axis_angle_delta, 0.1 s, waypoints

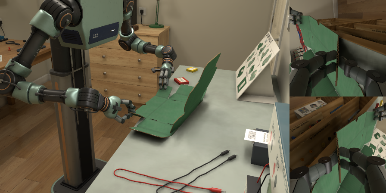R 353 -163 35, 27 80 -54, 1 56 83, 0, tips 0 -6 142, 12 8 145, -12 8 145. L 358 159 34, 25 -81 -54, 1 56 -83, 0, tips 0 7 143, 12 -7 145, -12 -7 145. Base. Camera 925 -1102 601, -43 81 -41, 88 47 0

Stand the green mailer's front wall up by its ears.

right position: 1.5 1.4 1.5; rotation: 0.26 0.96 -0.06 23.6; thumb: 0.0 1.7 -1.0; index: 0.0 -1.5 -0.7; middle: 0.0 -1.5 -0.7
left position: 1.5 1.4 1.5; rotation: -0.25 0.96 0.06 23.8; thumb: 0.0 -1.9 -1.1; index: 0.0 1.5 -0.7; middle: 0.0 1.5 -0.7
base: 0.0 0.0 0.0
